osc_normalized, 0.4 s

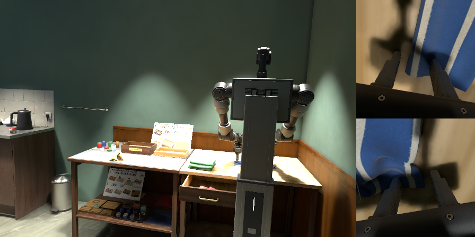R 578 -130 818, 2 -5 -100, 91 40 0, 47. L 549 138 819, 0 0 -100, -100 -5 0, 46. Base. Camera -1644 58 1423, 95 28 -12, 28 -96 3

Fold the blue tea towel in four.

[-0.001, -0.001, -0.031, 0.000, 0.000, 0.000, 0.15, 0.003, -0.001, -0.030, 0.000, 0.000, 0.000, 0.16, 0.000, 0.000, 0.000]
